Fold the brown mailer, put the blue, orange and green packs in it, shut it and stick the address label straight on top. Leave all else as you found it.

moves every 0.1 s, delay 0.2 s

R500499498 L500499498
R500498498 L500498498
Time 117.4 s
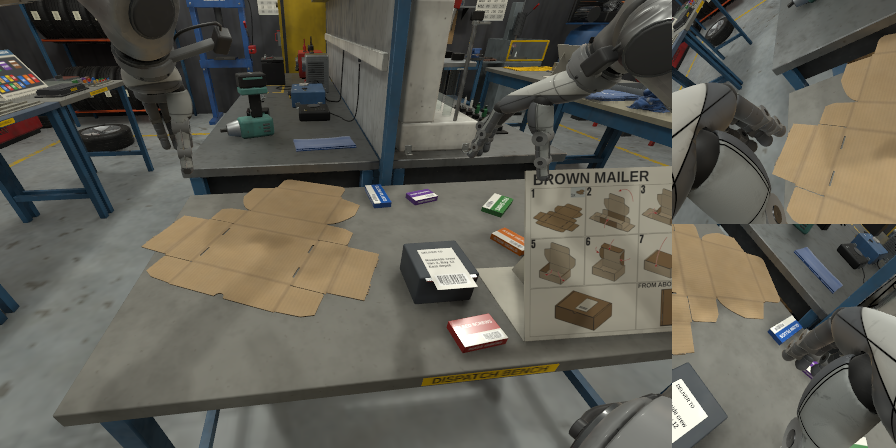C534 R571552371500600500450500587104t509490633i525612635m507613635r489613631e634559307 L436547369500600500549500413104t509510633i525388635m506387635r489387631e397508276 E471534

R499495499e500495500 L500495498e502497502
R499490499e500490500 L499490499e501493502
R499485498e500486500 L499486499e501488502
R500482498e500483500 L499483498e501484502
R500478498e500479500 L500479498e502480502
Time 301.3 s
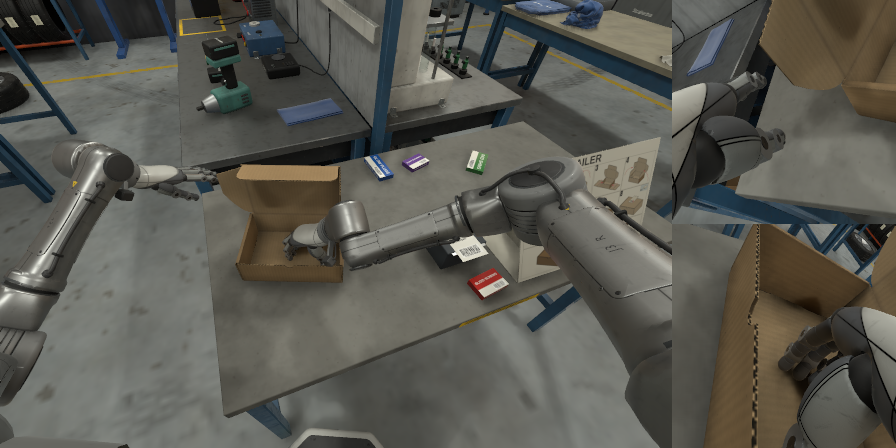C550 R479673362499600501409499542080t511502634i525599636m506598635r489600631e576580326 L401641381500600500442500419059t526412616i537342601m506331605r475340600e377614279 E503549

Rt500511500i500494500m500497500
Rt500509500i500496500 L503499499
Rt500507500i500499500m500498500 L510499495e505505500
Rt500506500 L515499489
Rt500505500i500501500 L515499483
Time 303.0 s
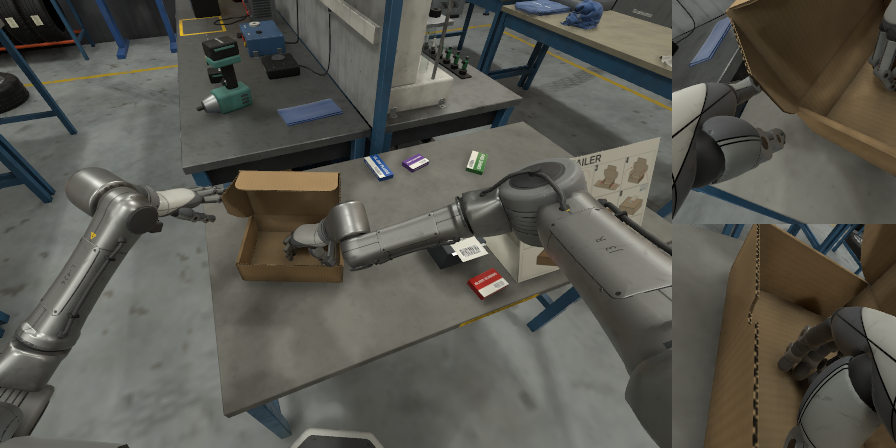C550 R479673362499600501409499542079t511502633i525598635m506598635r489600631e576580326 L419640360501600500457500410058t526412616i537343602m506331605r475340600e382626263 E503549

L527500495499497501500i505496493
L527500498i506496492
L528500500500500500500i507496492
L527500502500500501500
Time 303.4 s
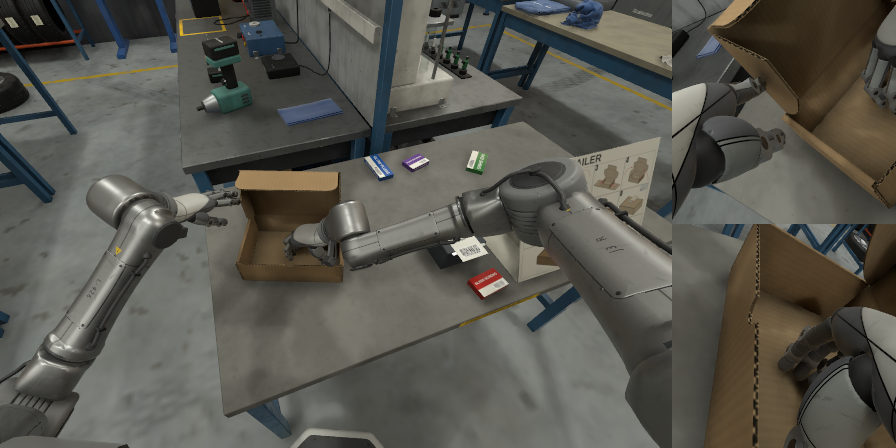C550 R479673362499600501409499542079t511502633i525598635m506598635r489600631e576580327 L428640357500600500466500406058t526412616i534343602m506331605r475340600e388631263 E503549

L527500504500498501500i505497493
L525499505500497501500
L525499506500495500500i502497493
L524500508500493500500i498499497m502499499
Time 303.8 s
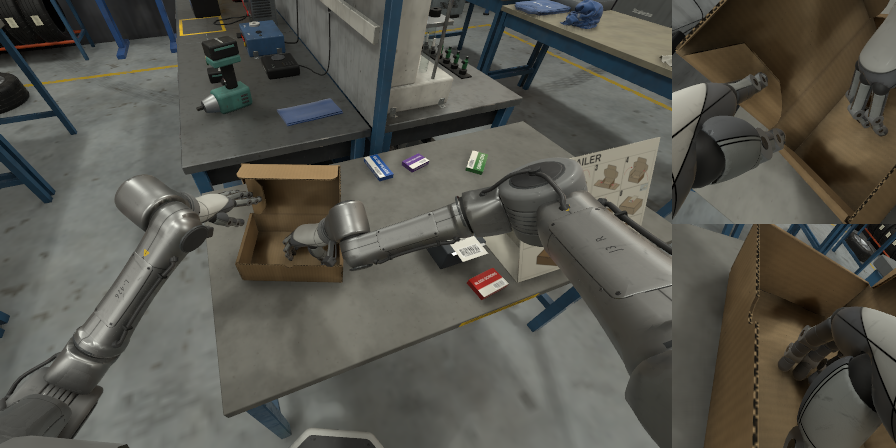C550 R479673362499600501409499542079t511503633i525598635m506599635r489600631e576580327 L438641358500600500468500405059t526412616i540342600m506331605r475340600e394633267 E503549

L524500512500493500500i496500501
L520499515500494500500i496501502m503498498
L515499516500496500500
L508500511m503498497
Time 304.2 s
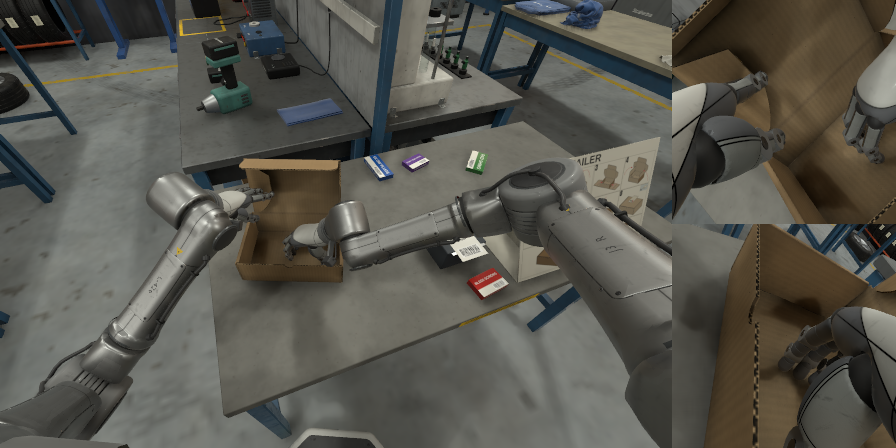C550 R479673362499600501409499542079t511503633i525598635m506599635r489600631e575580327 L447641361500600500477500403058t526412616i539342600m504332607r475340600e402635273 E503549

hold
Lm503498497
hold
L501500496
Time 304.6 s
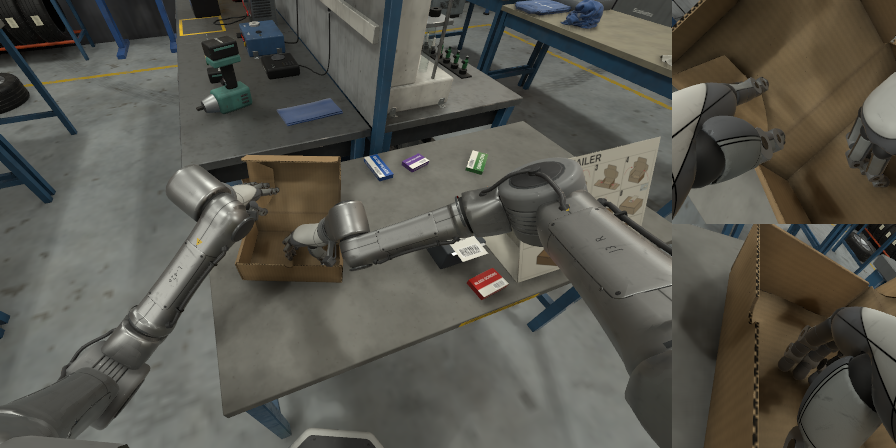C550 R479673362499600501409499542079t511503633i525598635m506599635r489600631e575580326 L450640366500600500481500402057t526412616i537345604m506331606r475340600e406635277 E503549

L501500479m501498497
L500500462
L499499452
L498499452
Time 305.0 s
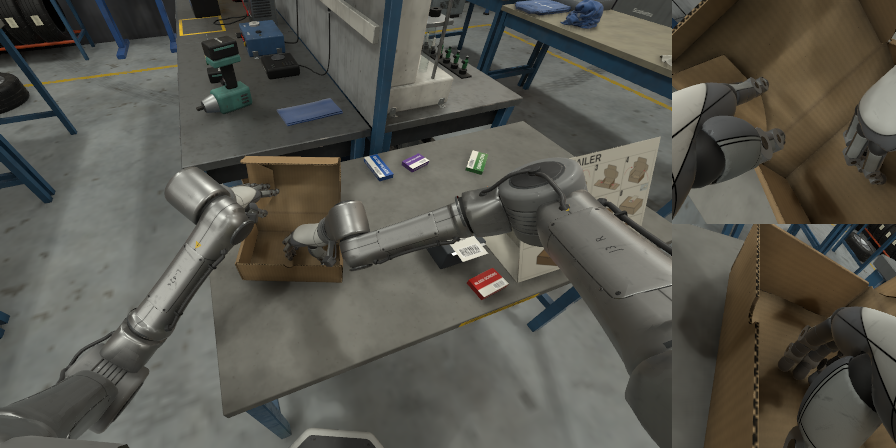C550 R479673362499600501409499542079t511502633i525598635m506599635r489600631e575580326 L450641362500600500481500402058t526412616i537345604m507330604r475340600e406636275 E503549

L495497457499501501500m500500501
L488494467499503501500
L472486485498507500500m499501502
R502507498 L458479502498511500500m499501502
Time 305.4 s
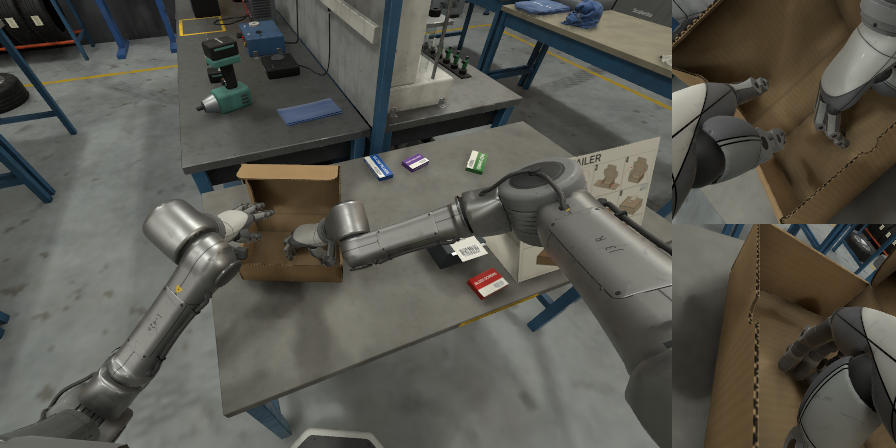C550 R479673362499600501409499542079t511503633i525598635m506599635r489600631e575580327 L449640344500600501481501402058t526412616i537345604m508329603r475340600e403640261 E503549

R502501498 L452473512499513500500
R502491497 L455471515500512500500
R502470494500501502500e511482503 L465466516500509500500
R503451490500503501500t500499500e513468506 L476461516500507500500
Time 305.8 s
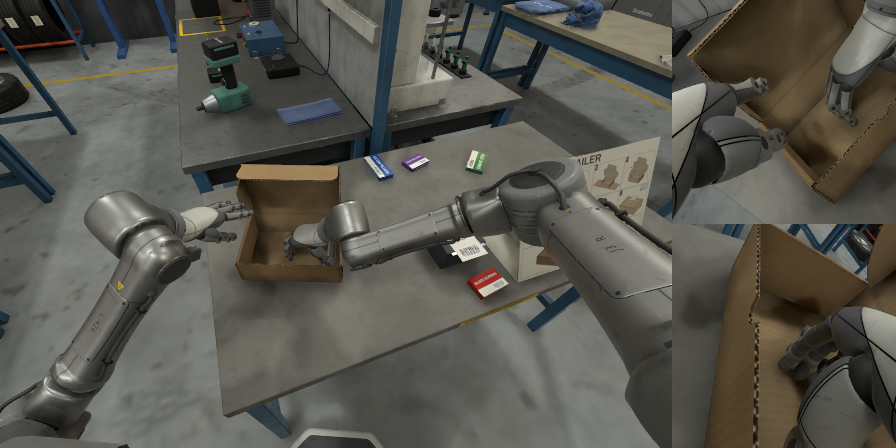C550 R479673361499600501409499542079t511504633i525598635m506599635r489600631e577580326 L433631343500600499466500406058t526412616i537345604m507330605r475340600e386630259 E503549

R505443487500507500500e517466504 L489456517
R505456488499508499500 L497464514
R504477493499505499500 L502480508
L501495502500500500500
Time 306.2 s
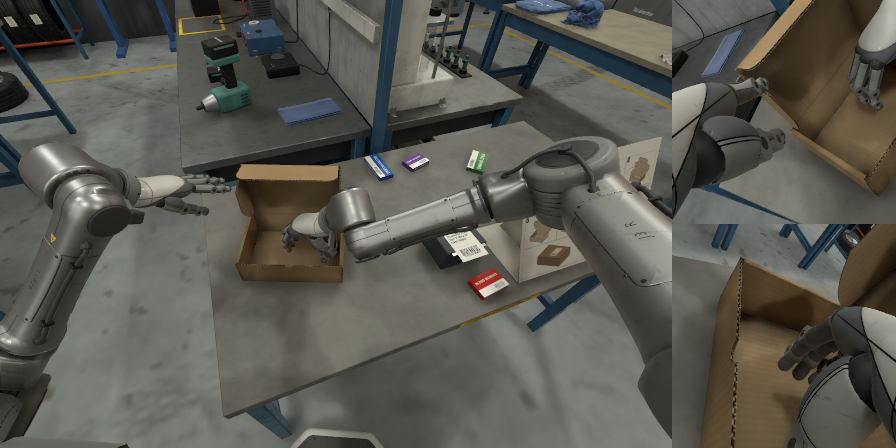C550 R480657358498600501411498546078t511504634i525598635m506599635r489600631e582571327 L424618349500600499458499409058t526412616i537345604m507330605r475340600e380622267 E503549

hold
R500500499500500500500
hold
hold
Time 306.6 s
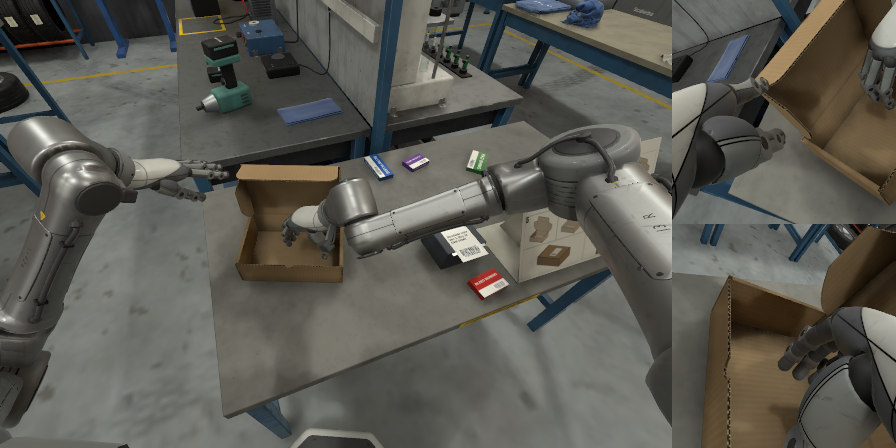C550 R481652357499600501413499550079t511503634i525598635m506599635r489600631e584568327 L424613351500600499458499409058t526412616i537345604m507330605r475340600e379619272 E503549

R510482493500504500500 L503487504e489483510
R520467487500508500500 L505475510e485473520
R533464485500510500500 L507467513
R543473487499510499500 L507470511501499500500e495476525
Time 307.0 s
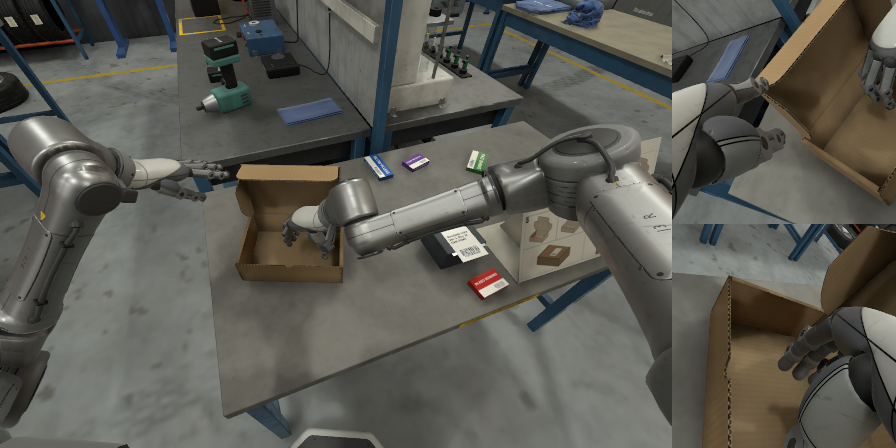C550 R482650356499600500414499552079t511503634i525598635m506599635r489600631e585567327 L424612351500600499458499409058t526412616i537345604m507330605r475340600e378617273 E503549

R549477489499510499500 L505480507e495482515
R549478490499510500500 L502492502
R549479490499510500500
R550480492500510499500e539479476
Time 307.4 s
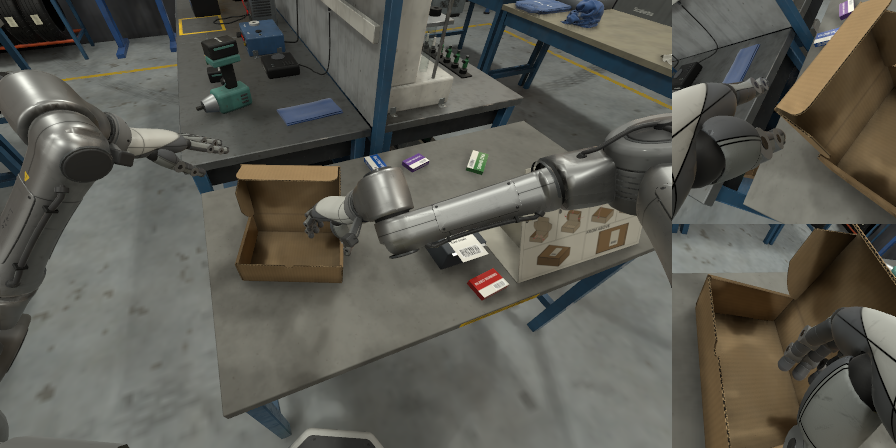C550 R497637352500600501422499563079t511503634i525598635m506599635r489600631e601560321 L426601356500600500459500409058t526412616i537345604m507330605r475340600e373607281 E503549

R551480494500510499500
R551479496499509500500
R551479497499509500500
R551479498500508499500
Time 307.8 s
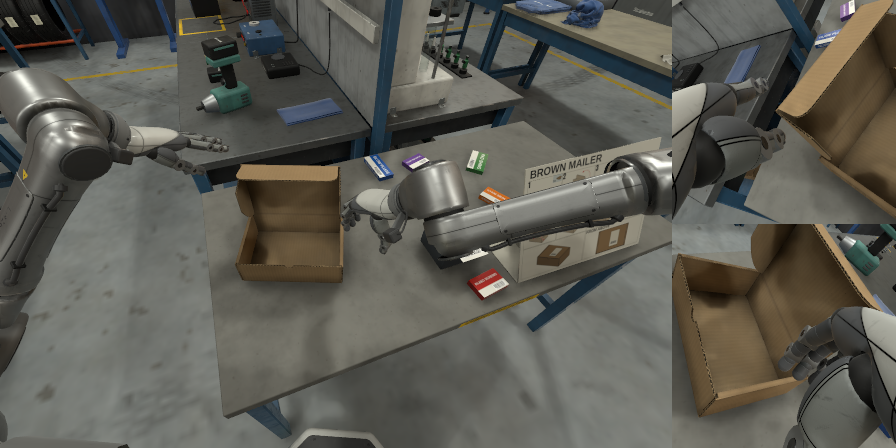C550 R517629349500600501432499574079t511503634i525598635m506599635r489600631e618553312 L426601357500600500459500409058t526412616i537345604m507330605r475340600e373607282 E503549

R551480498500508499500
R550479499499508500500e526474464 L500499499
R550479499499509500500e522473464
R549479499500509500500
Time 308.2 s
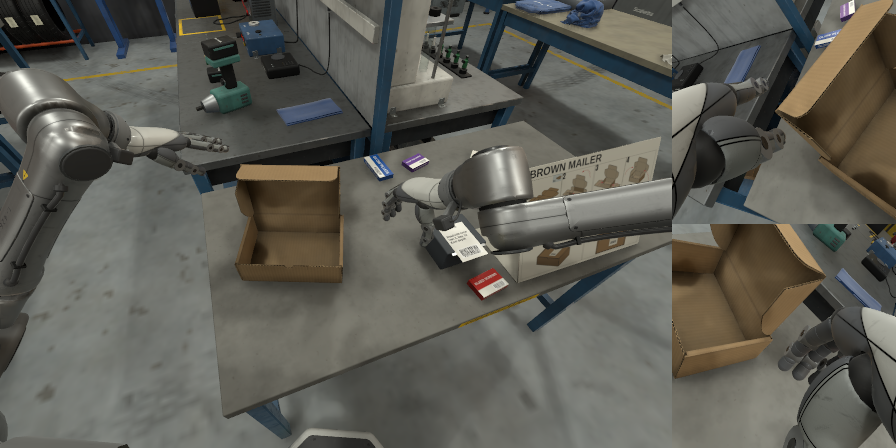C550 R540620349499600501443499582079t511503634i525598635m506599635r489600631e635542293 L426601357500600500459500409058t526412616i537345604m507330605r475340600e373607282 E503549

R550479499500508499500
R550479499500508499500
R550479499499509500500
R549479499499509500500
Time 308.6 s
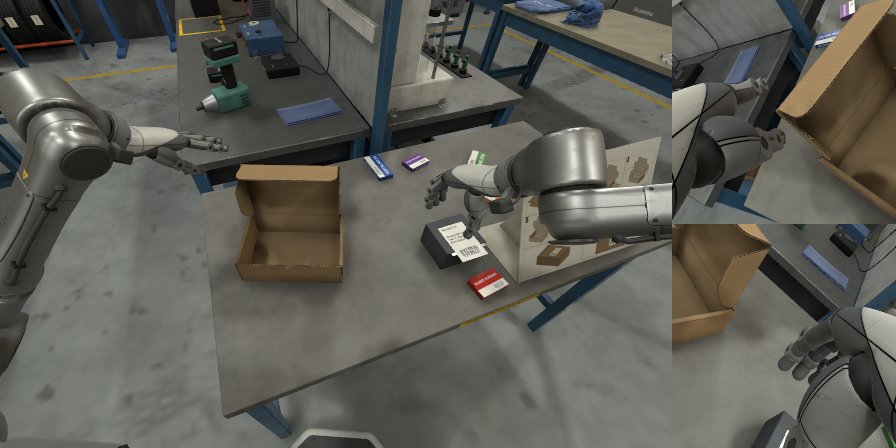C550 R558613349499600501452499588079t511503634i525598635m506599635r489600631e642535281 L426601357500600500459500409058t526412616i537345604m507330605r475340600e373607282 E503549

R549478499500508499500
R546480499500508499500
R529487499
R511495499
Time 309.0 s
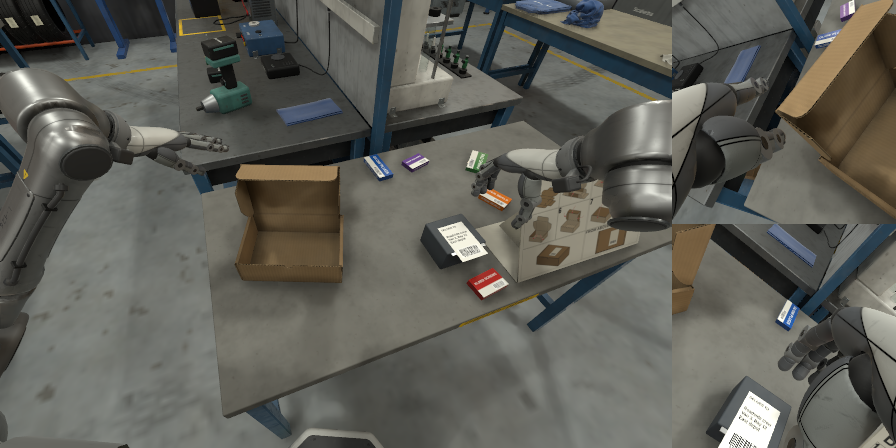C550 R578604349499600500462500593079t511503634i525598635m506599635r489600631e648528264 L426601357500600500459500409058t526412616i537345604m507330605r475340600e373607282 E503549

hold
hold
hold
hold
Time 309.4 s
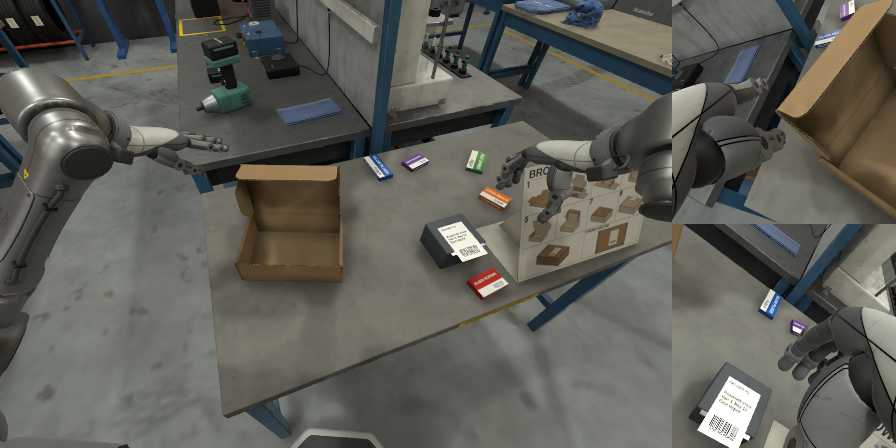C550 R586601350500600500467500594079t511503634i525598635m506599635r489600631e649526259 L426601357500600500459500409058t526412616i537345604m507330605r475340600e373607282 E503549

L499499497
R499499499
L499499498
hold
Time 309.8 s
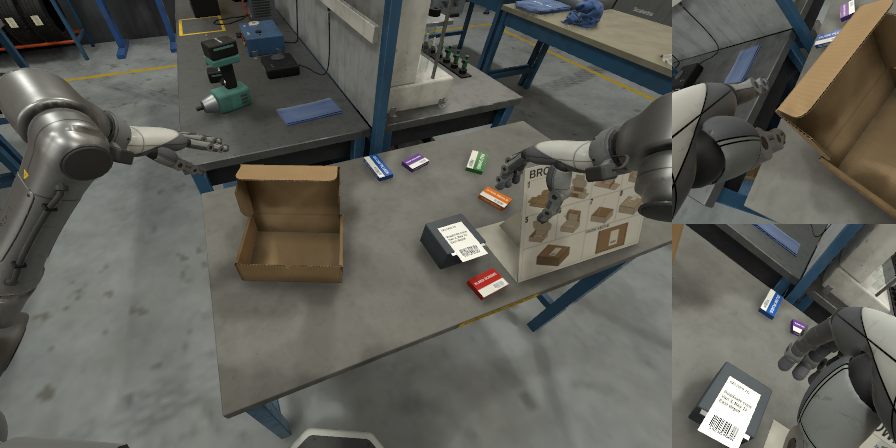C550 R586601349500600500467500594079t511503634i525598635m506599635r489600631e649526259 L426601357500600500459500409058t526412616i537345604m507330605r475340600e373607282 E503549

hold
hold
B501499500
B503495500
B505490501
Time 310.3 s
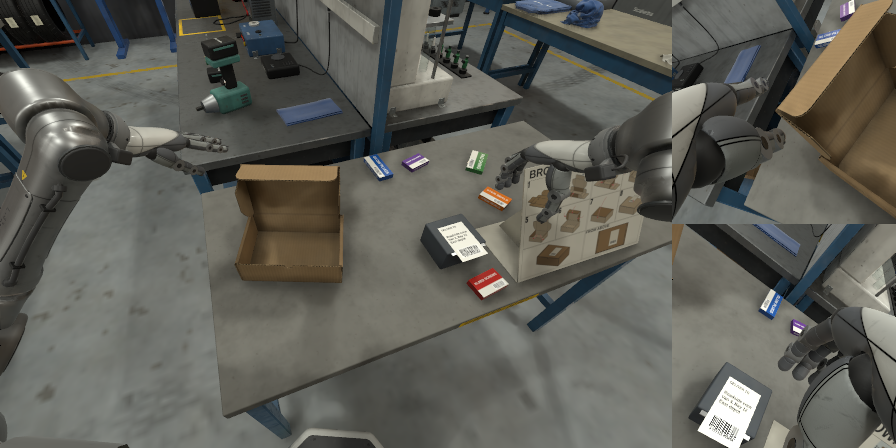C550 R585601350500600500467500594079t511503634i525598635m506599635r489600631e649526259 L425601357500600500459500409058t526412616i537345604m507330605r475340600e373607281 E503549

B508484502
B512478502
B515473502
B517468503
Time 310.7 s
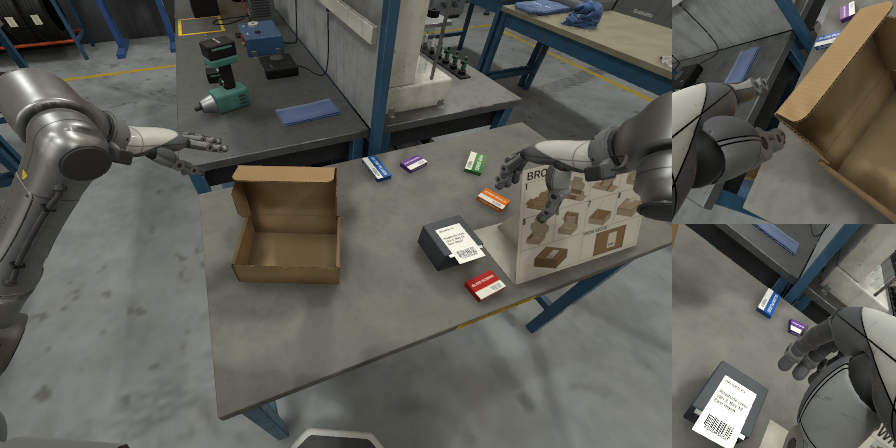C550 R586601350500600500467500594079t511503634i525598635m506599635r489600631e650526260 L426601357500600500459500409058t526412616i537345604m507330605r475340600e374607282 E503549

B520463503
B523458504
B525454504
B527449504
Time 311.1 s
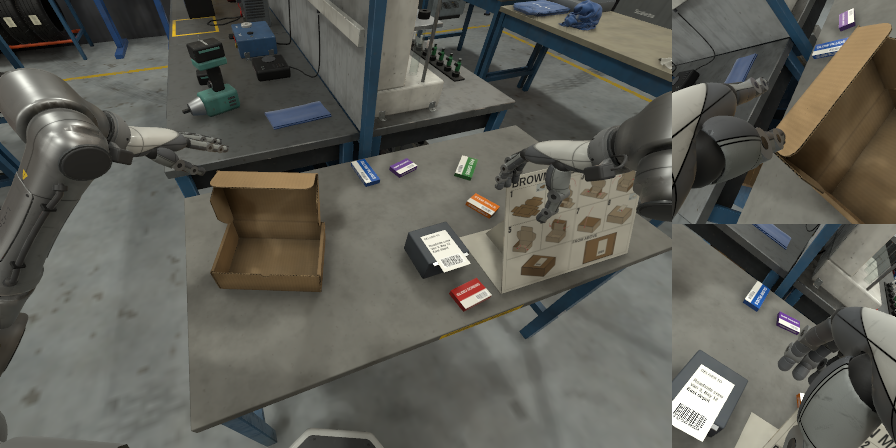C550 R585601350500600500467500594079t511503634i525598635m506599635r489600631e649526260 L426601357500600500459500409058t526412616i537345604m507330605r475340600e373607282 E503549

B529446504
B532442505
B533439505
B535437506
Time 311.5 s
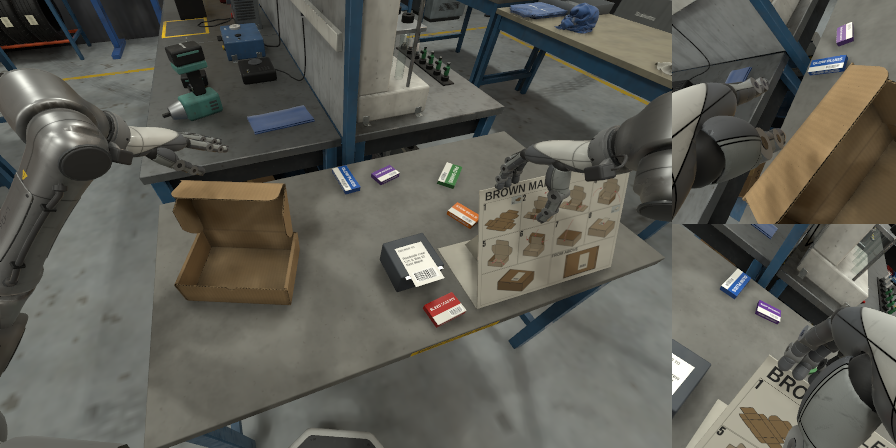C550 R585601350500600500467500594079t511503634i525598635m506599635r489600631e649526260 L426601357500600500459500409058t526412616i537345604m507330605r475340600e373607282 E503549

B535435506
B536433506
B537432505
B538431506
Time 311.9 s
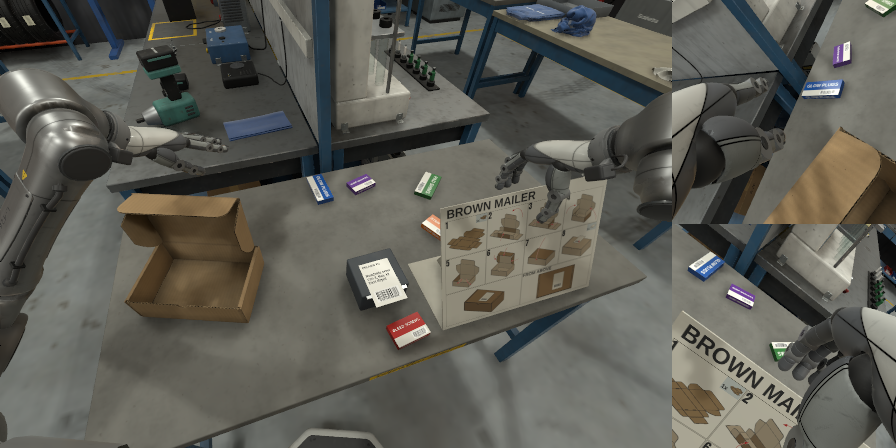C550 R585601350500600500467500594079t511503634i525598635m506599635r489600631e652526261 L426601357500600500459500409058t526412616i537345604m507330605r475340600e377607283 E503549

B538431506
B537431506
B537432505
B536433506
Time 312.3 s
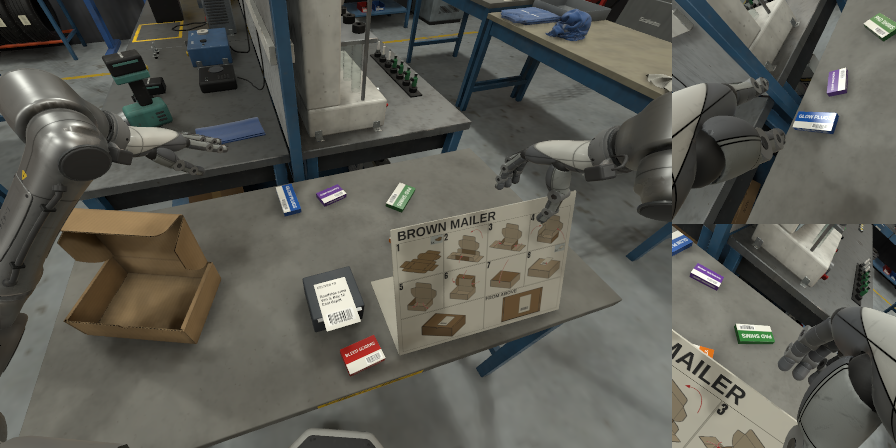C550 R585601350500600500467500594079t511503634i525598635m506599635r489600631e652526261 L425601357500600500459500409058t526412616i537345604m507330605r475340600e376607283 E503549

B536435506
B535437506
B533439505
B531442505
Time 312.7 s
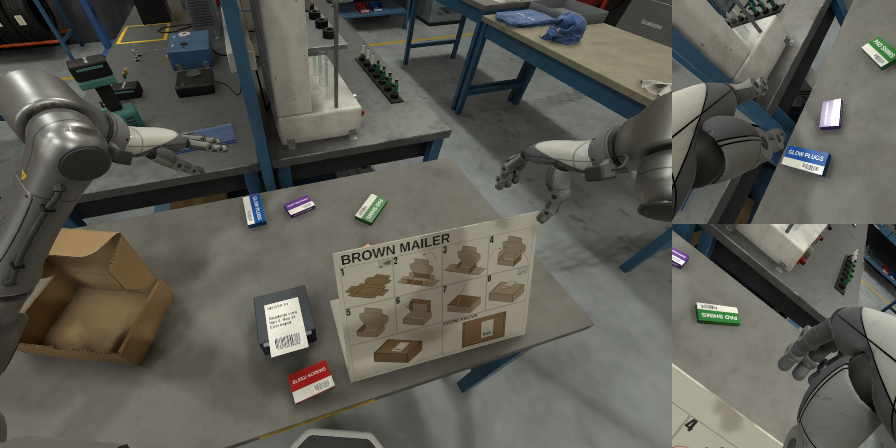C550 R585601350500600500467500594079t511503634i525598635m506599635r489600631e652526261 L425601357500600500459500409058t526412616i537345604m507330605r475340600e376607283 E503549

B529445504
B528449504
B525453504
B523458504
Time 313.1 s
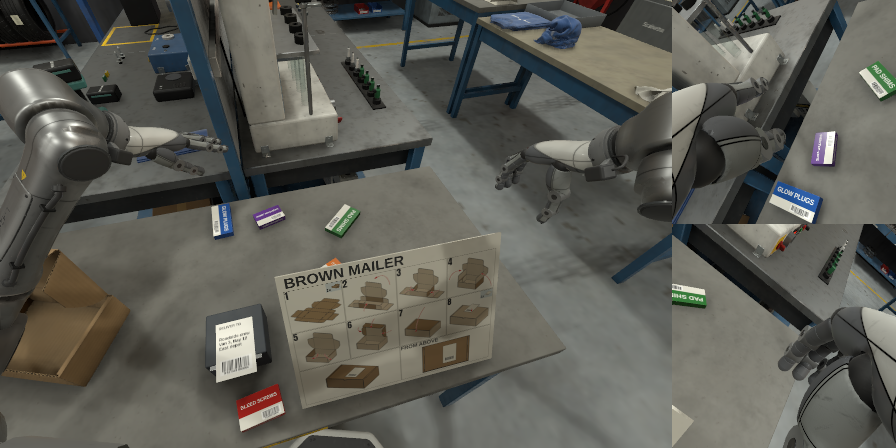C550 R585601349500600500467500594079t511503634i525598635m506599635r489600631e648526259 L425601356500600500459500409058t526412616i537345604m507330605r475340600e372607281 E503549

B520463503
B518468503
B515472502
B512477502
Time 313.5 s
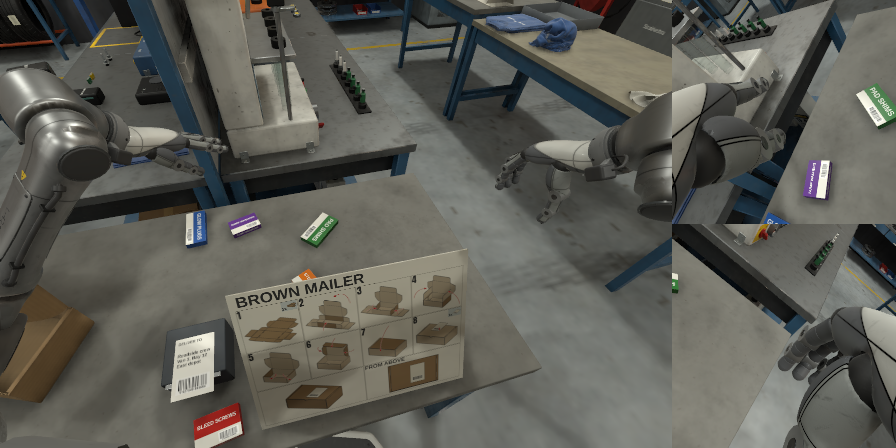C550 R585601349500600500467500594079t511503634i525598635m506599635r489600631e648526259 L425601356500600500459500409058t526412616i537345604m507330605r475340600e372607281 E503549

B509483501
B506490501
B503495501
hold
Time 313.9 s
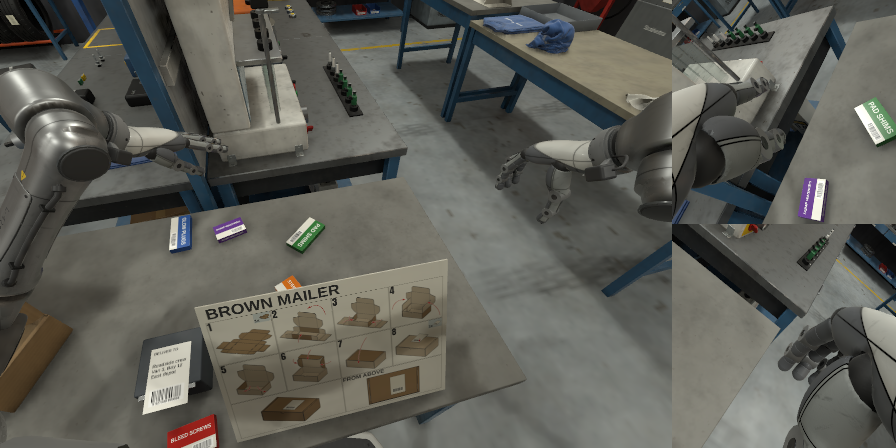C550 R585601349500600500466500594079t511503634i525598635m506599635r489600631e648526259 L425601356500600500459500409058t526412616i537345604m507330605r475340600e372607281 E503549

hold
hold
hold
hold
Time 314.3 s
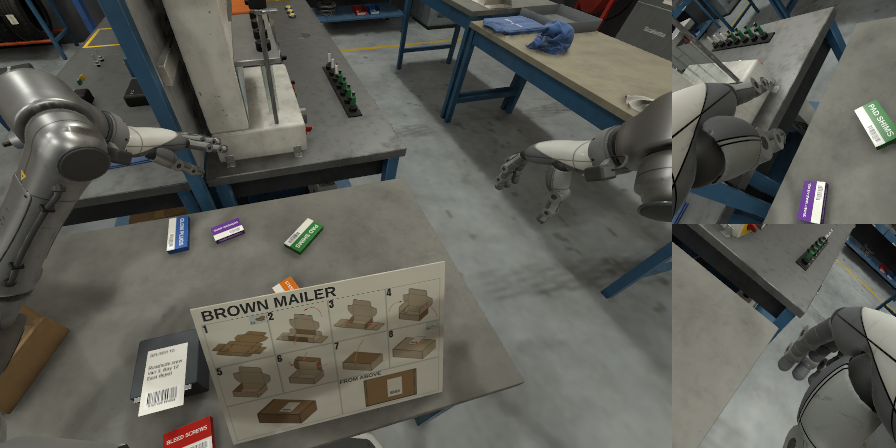C550 R585601349500600500466500594079t511503634i525598635m506599635r489600631e649526259 L425601356500600500459500409058t526412616i537345604m507330605r475340600e373607281 E503549

E513499
E540498
E576496
E607495
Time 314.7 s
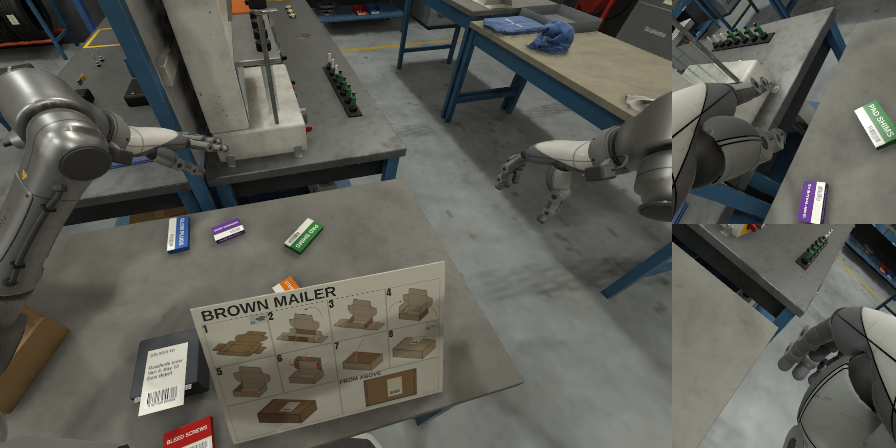C550 R586601349500600500467500594079t511503634i525598635m506599635r489600631e649526258 L426601357500600500458500409058t526412616i537345604m507330605r475340600e373607282 E504549

E626494
E627494
E610495
E577496
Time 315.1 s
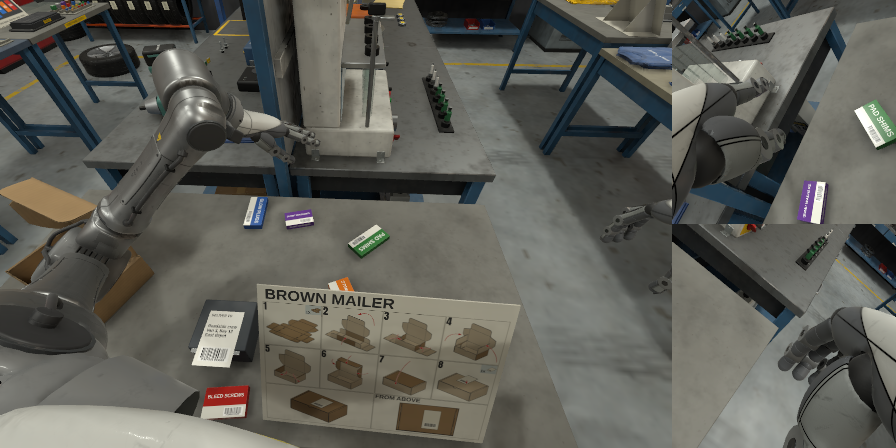C549 R623601310500600500503500600079t511503634i525598635m506599635r489600631e649526203 L477601375500600500428500430058t526412616i537345604m507330605r475340600e400607324 E525548

hold
hold
hold
hold
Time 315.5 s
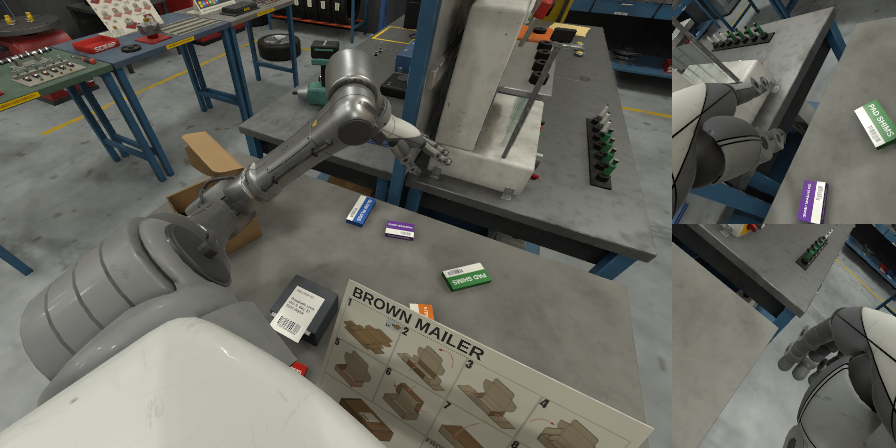C547 R645602257500600500541500591079t511503634i525598635m506599635r489600631e628527148 L534601372500600500407500463058t526412616i537345604m507330605r475340600e444608355 E547547

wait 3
Lt499504503i499500500m500501501
Lt495524514i496510511m500507508r501503504
Lt488559521i492525522m500527522r505512513
Lt486579517i490534525m500546527r510528524
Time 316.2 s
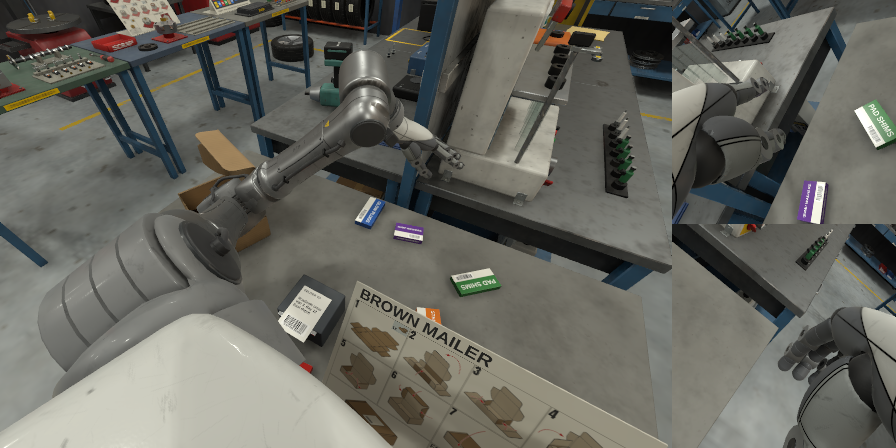C547 R645602255500600500542500591079t511503634i525598635m506599635r489600631e627527146 L536602372500600500407500464058t526412616i537345604m507331606r475340600e446608355 E548547

Lt488571506i492531518m500542519r511532523
Lm500530509r508532517
Lt496524495m500514502
Lr502512504
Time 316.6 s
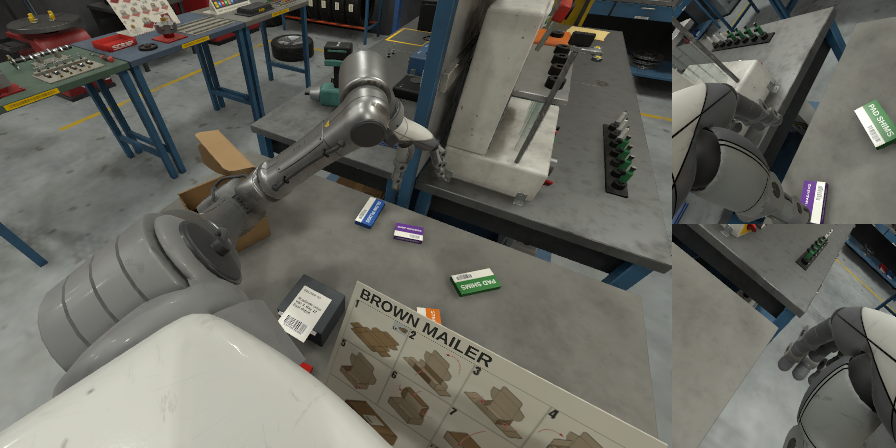C547 R645602255500600500542500591079t511503634i525598635m506599635r489600631e627527146 L536602372500600500407500464093t512486638i526380632m506373633r485365623e446608355 E548547

Lt499504499m500503500r501506501
L497506509501504499500t500497500i500504500m500505500r500507501
L494517524503512499500t501494500i500505500m500506500r500506500
L491525535504517499500t501495500i500505500r500505500
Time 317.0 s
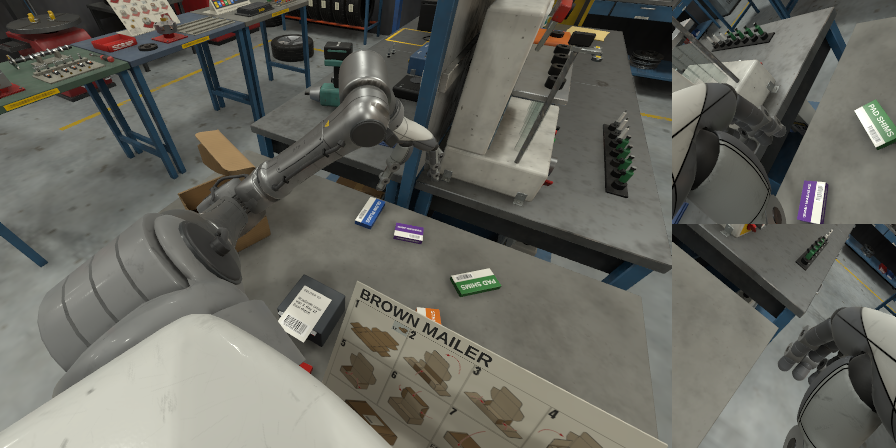C547 R645602255500600500542500591079t511503634i525598635m506599635r489600631e627527146 L536602372500600500407500464104t509509633i525388635m506387635r489386631e446608355 E548547

L490527538505518498500t501496500i500505500m500506500r500505500
L491527538505518497500t500496501i500504501m500502501r500505500
L491527538505518498500t500487501i500508501m500505500
L491527538505518498500t499500500i500501500m500501500e500499501
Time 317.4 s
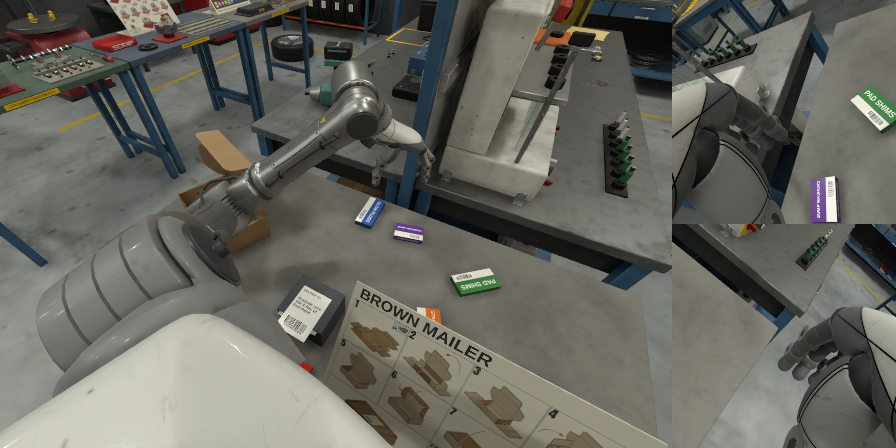C547 R645602255500600500542500591079t511503634i525598635m506599635r489600631e627527146 L533610384502600504401503484093t510502634i525394635m506393635r489393631e440608353 E548547

L491527538505518498500t500495500i500503500m500503500
L491527538505518498500t499506499i500497499m501500500
L491526538506518498500m501500500
L491526537506517498500m500499500
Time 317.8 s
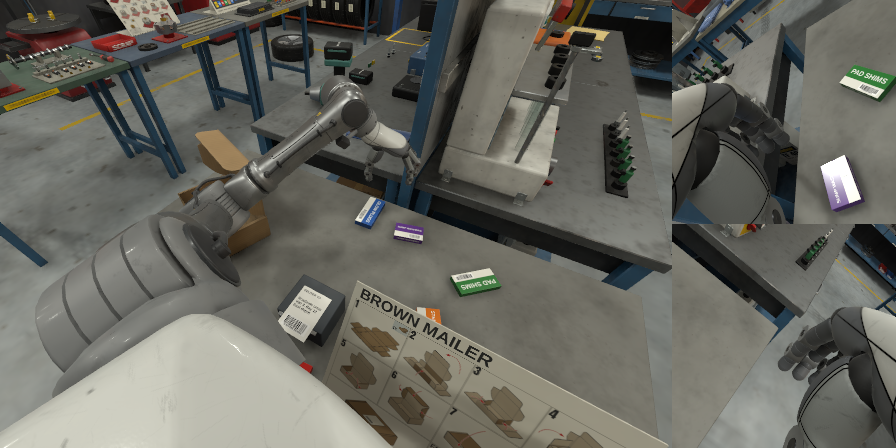C547 R645602255500600500542500591079t511503634i525598635m506599635r489600631e627527146 L530623402507599510401506514082t511497635i525399636m506397635r489397631e439607354 E548547

L492528535505517498500
L493531530504515499500t500501500
L494536524504512499500
L496542515503508500500
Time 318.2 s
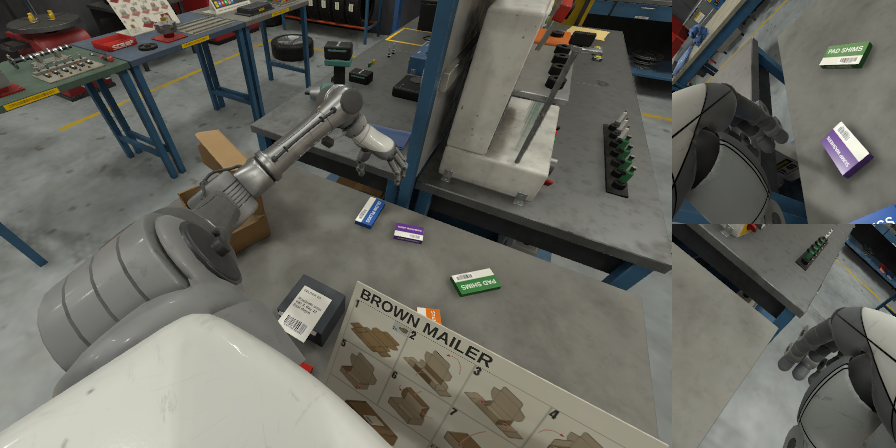C547 R645602255500600500542500591079t511503634i525598635m506599635r489600631e627527146 L527633416512598513407507535087t510500634i525397635m507397635r489397631e443604357 E548547

L497547507
L499538501502501500500
L499519499
hold
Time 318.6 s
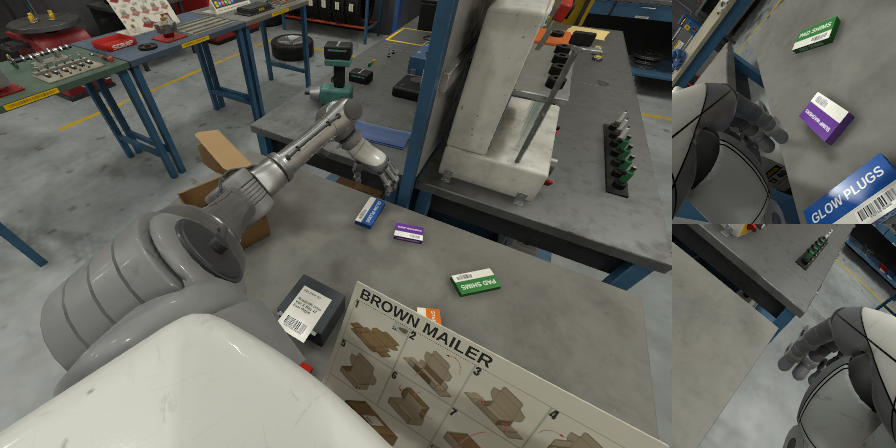C547 R645602255500600500542500591079t511503634i525598635m506599635r489600631e627527146 L525650423515598514412507547088t510501634i525397635m507397635r489397631e451605358 E548547

hold
hold
hold
hold
